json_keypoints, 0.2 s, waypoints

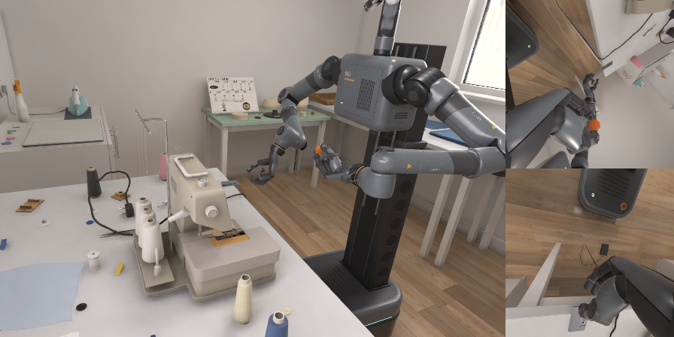R 449 -173 767, 87 -27 -41, -27 43 -86, 26, tips 17 24 124, 25 67 125, 6 67 124, -13 40 66. L 363 165 985, 15 -82 56, 0 56 83, 6, tips 17 -31 123, 25 -63 125, 6 -45 64, -14 -43 56. Base. Camera 937 974 1312, -36 -85 -38, -93 37 6
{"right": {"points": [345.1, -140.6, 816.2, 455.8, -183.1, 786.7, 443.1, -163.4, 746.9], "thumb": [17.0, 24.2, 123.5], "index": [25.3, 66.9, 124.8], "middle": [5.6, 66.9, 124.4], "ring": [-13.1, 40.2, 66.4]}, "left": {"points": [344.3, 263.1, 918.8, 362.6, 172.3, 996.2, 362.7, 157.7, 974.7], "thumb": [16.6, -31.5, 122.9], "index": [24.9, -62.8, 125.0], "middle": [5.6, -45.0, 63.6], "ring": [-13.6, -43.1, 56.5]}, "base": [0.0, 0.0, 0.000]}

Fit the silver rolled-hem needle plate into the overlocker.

{"right": {"points": [331.8, -152.3, 786.2, 449.9, -179.6, 775.0, 441.9, -168.9, 737.2], "thumb": [17.0, 27.1, 123.5], "index": [25.3, 65.9, 124.8], "middle": [5.6, 65.9, 124.4], "ring": [-13.1, 40.2, 67.4]}, "left": {"points": [344.4, 263.0, 918.8, 362.7, 170.5, 993.7, 362.8, 159.3, 977.2], "thumb": [19.6, -42.7, 119.8], "index": [23.9, -49.9, 120.9], "ring": [-13.5, -43.2, 56.5]}}
